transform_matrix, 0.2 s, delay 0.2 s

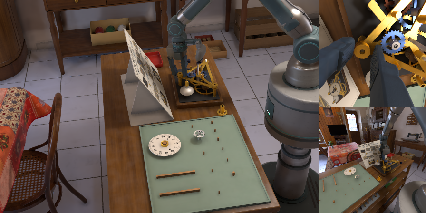R 552 -114 103, -10 3 -99, -94 32 11, 31. Base. Camera 555 1607 1242, 5 -79 -61, -100 -3 -5
matrix: -0.323 -0.941 -0.102 0.552 -0.946 0.322 0.033 -0.114 0.002 0.107 -0.994 0.103; gripper: 0.031
base: 0.000 0.000 0.000

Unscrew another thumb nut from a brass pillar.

matrix: -0.942 -0.334 -0.041 0.563 -0.336 0.936 0.100 -0.105 0.005 0.108 -0.994 0.103
